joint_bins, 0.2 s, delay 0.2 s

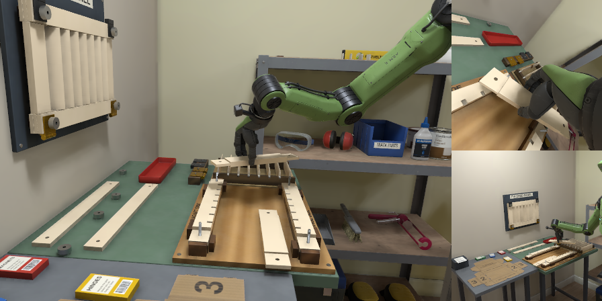R joints 15 40 87 -113 89, 415 -517 119, -10 1 -100, -26 -97 2, 42, tips 14 19 124, 23 75 125, 6 75 126, -10 42 56. Torso joints 805. Base. Camera 1033 204 364, -58 -78 -23, -80 59 4

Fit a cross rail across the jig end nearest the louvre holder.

134 128 107 128 148 71 128 128 128 128 128 128 128 128 128 128 128 128 128 128 128 128
